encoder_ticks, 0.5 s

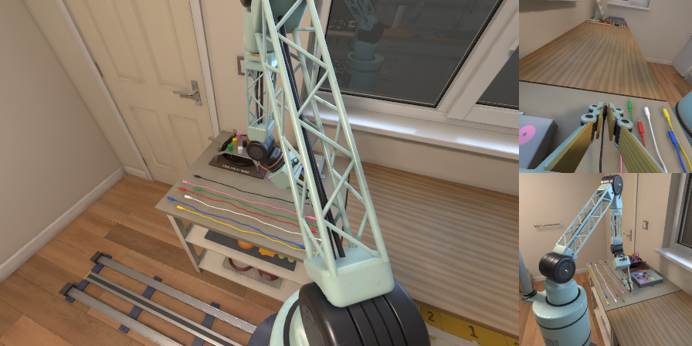R joints 18 49 130 -54 50 -1, 363 -326 858, -61 -45 -65, -59 81 1, 10. Torso joints 128. Base. Camera 47 166 1560, 60 -38 -70, -54 -84 0
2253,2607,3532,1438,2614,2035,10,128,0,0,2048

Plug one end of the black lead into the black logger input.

2360,2461,3472,1648,2539,1680,0,128,0,0,2048
